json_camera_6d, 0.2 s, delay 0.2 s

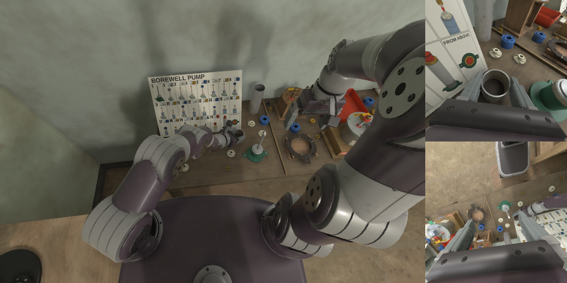R 273 -53 583, 0 50 87, -100 1 -1, 94. L 135 -40 1035, 62 -23 75, 68 64 -37, 58. Base. Head -1 60. Camera 917, 0 -50 -87
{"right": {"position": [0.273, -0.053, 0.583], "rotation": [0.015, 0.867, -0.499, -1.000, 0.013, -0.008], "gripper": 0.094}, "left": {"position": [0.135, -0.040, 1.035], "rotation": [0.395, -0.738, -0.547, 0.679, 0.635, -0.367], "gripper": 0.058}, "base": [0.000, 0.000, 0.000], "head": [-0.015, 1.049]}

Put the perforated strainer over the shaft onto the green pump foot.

{"right": {"position": [0.273, -0.053, 0.583], "rotation": [0.015, 0.867, -0.498, -1.000, 0.013, -0.007], "gripper": 0.094}, "left": {"position": [0.139, -0.059, 0.993], "rotation": [0.399, -0.732, -0.552, 0.674, 0.643, -0.365], "gripper": 0.053}, "base": [0.000, 0.000, 0.000], "head": [-0.015, 1.049]}
